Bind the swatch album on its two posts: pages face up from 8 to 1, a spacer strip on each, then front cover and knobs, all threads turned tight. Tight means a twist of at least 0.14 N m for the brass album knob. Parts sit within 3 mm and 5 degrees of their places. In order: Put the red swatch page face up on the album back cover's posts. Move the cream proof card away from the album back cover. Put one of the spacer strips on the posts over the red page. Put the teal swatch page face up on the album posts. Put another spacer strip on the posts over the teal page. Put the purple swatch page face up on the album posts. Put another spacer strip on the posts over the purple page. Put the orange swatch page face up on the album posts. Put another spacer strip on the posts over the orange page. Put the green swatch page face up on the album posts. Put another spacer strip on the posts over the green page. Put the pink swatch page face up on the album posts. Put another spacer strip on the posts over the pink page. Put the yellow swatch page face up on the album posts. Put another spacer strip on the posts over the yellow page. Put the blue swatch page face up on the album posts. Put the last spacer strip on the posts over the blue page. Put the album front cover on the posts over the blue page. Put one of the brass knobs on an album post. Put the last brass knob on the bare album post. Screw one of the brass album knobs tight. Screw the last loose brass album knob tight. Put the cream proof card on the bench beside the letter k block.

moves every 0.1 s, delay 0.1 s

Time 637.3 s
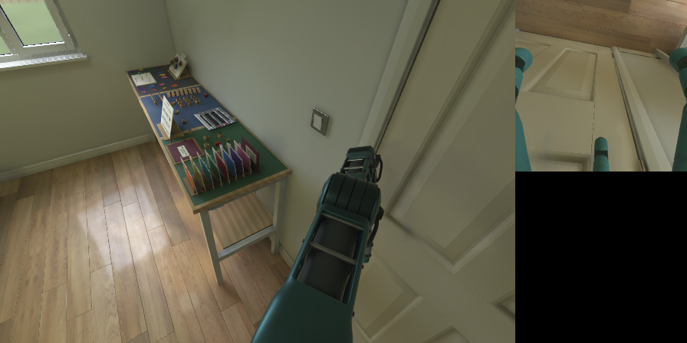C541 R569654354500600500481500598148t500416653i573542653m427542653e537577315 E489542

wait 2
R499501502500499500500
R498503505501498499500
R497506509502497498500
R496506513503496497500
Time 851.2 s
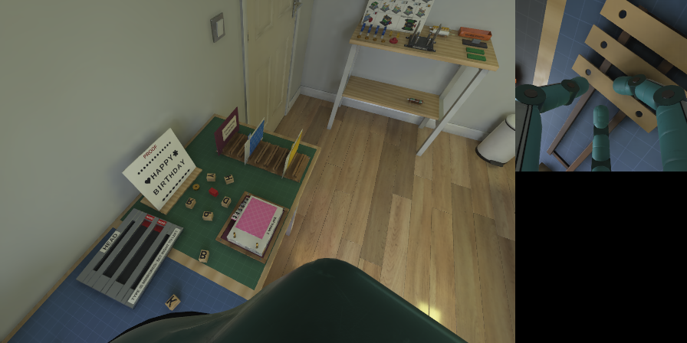C552 R350676192473588462550547573031t500476652i521512652m479512653e440633233 E448552

R498503501
R499504501
R500504500
R500503500
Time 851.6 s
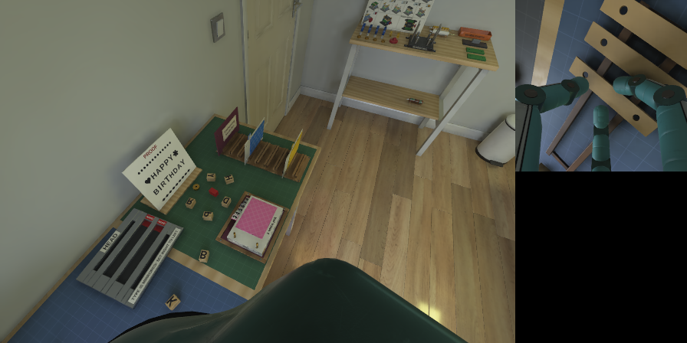C552 R350677191473588462550547573031t500476652i521512653m479512653e440633233 E448552

R500502500
hold
hold
Rt500503500i498499500m503498500
Rt500505500i496497500m505497500
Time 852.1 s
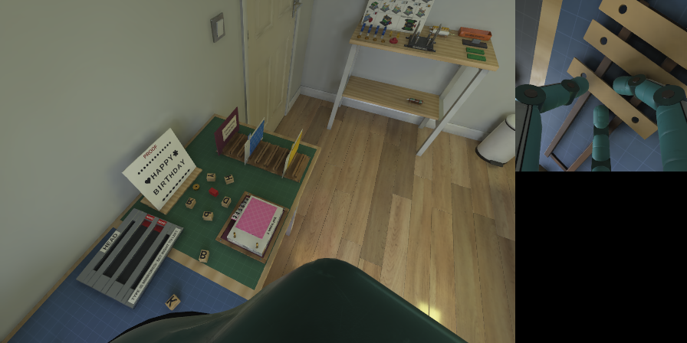C551 R350678191473588462550547573031t500476652i521512653m479512653e440633233 E448552

Rt500501500i499499500m501499500
Rt500504499i494497498m505497498
Rt500503498i494497497m505497497
Rt500504498i494496497m506497497
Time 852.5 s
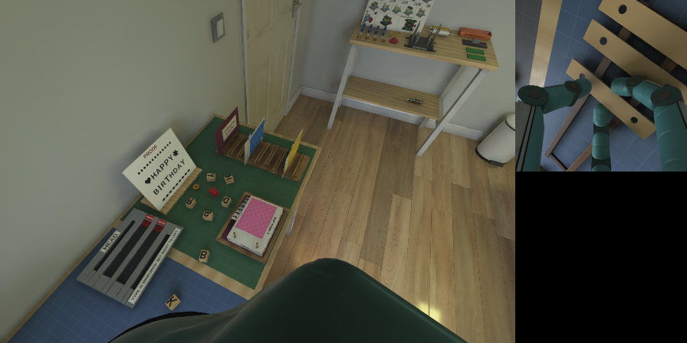C551 R350678192473588462550547573024t500480652i518510652m482510652e440633233 E448552

hold
Rt500501500i495497498m505497498
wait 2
R500496501
R501492502
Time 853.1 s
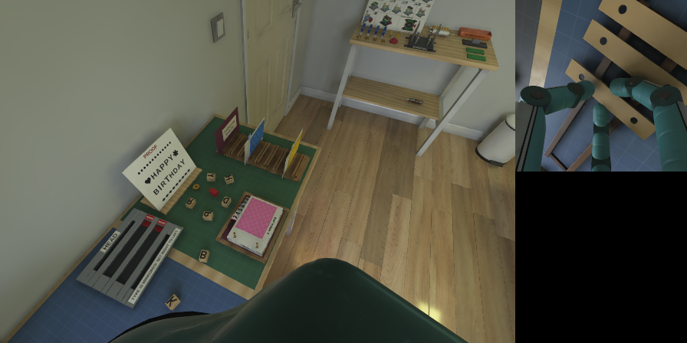C551 R350678192473588462550547573021t500483651i517510652m483510652e440633233 E448552

R504484504
R509478509499501500500
R522476527497504500500
R535479545495508500500
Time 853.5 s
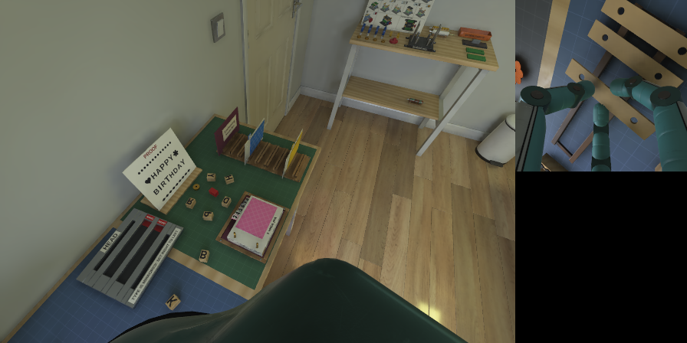C551 R353671195473588461551547572021t500483651i517510652m483510652e442634234 E448552

R543484555495511500500
R546488557495511499500
R547492557496511498500
R547495556497512498500
